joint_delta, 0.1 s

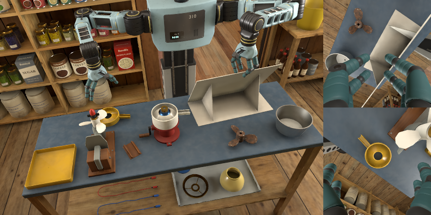R joints 89 123 -92 136 -91 88 -118, 247 -443 1041, 0 1 -100, 65 -76 0, 112, tips 18 -78 123, 19 78 124, -19 78 124, -19 -78 124. L joints 104 60 -89 123 -77 97 -83, 385 199 1134, 0 0 -100, -84 -54 0, 26, tips 19 21 131, 19 -21 131, -19 -21 131, -19 21 131. Torso joints 784. Base. Camera 1227 -234 1783, -73 5 -68, 14 99 -8

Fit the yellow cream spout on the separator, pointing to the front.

R472522367474402379520500i500500500m500501500r500500500 L490499506500494501500499t500500500i500500500m500500500r500500500 T502 B500500500
